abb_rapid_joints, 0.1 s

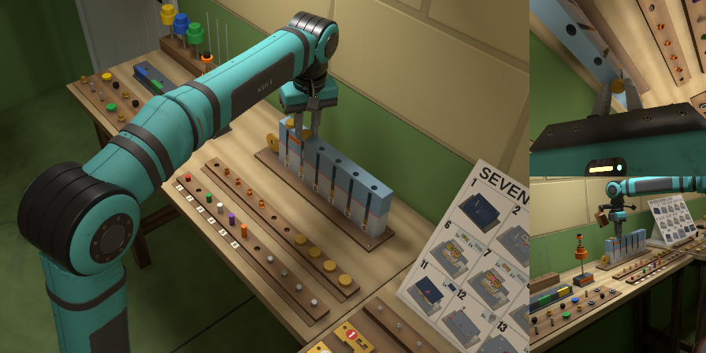R joints -1 5 90 0 85 -51, 709 10 137, 0 0 -100, -78 62 0, 24. Camera -64 -468 885, 57 44 -70, 60 -80 -1
MoveAbsJ [-0.9,4.9,90.2,0.0,84.9,-50.5], vmax, fine, tool0;
g_MoveTo 23.6;

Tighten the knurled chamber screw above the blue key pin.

MoveAbsJ [-1.0,5.0,90.2,0.0,84.9,-69.0], vmax, fine, tool0;
g_MoveTo 38.6;
